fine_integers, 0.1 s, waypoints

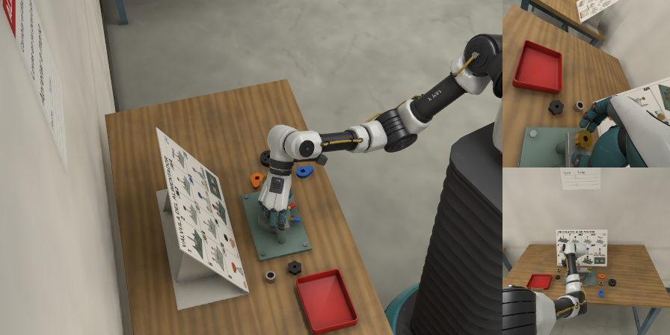R 530 -293 113, 0 0 -100, 71 70 0, 36, tips 15 21 124, 24 71 125, 6 72 125, -10 41 58, -22 40 53. Base. Camera 1062 681 1562, -28 -61 -74, -88 48 -5
52977,-29296,11318,-12070,-28968,22,3583,1469,2090,12380,2363,7134,12498,619,7212,12498,-966,4095,5809,-2152,3961,5271,0,0,0

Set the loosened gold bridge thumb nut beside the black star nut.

53038,-29195,11218,-22920,-21551,-19,3650,1552,2107,12392,2354,7215,12497,617,7311,12491,-968,4065,6375,-2121,3926,5826,20,66,3
